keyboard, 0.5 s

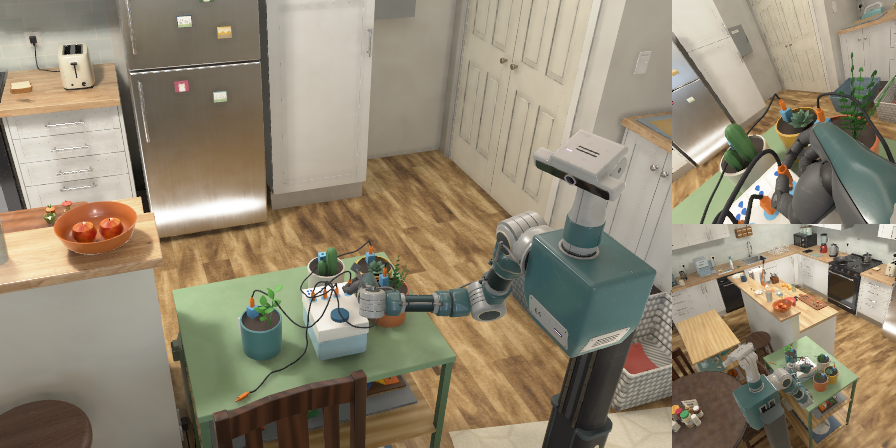R 61 1209 1562, -63 53 57, 66 -3 75, 1, tips 18 35 107, 18 58 108, 7 45 63, -10 43 56, -22 42 50. Base. Camera 1374, 1 54 84, 100 -2 0

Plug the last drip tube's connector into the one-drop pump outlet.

> f5 x1 thumb -1 -8 6 index -2 7 7 middle 0 0 -1 ring 0 1 -1
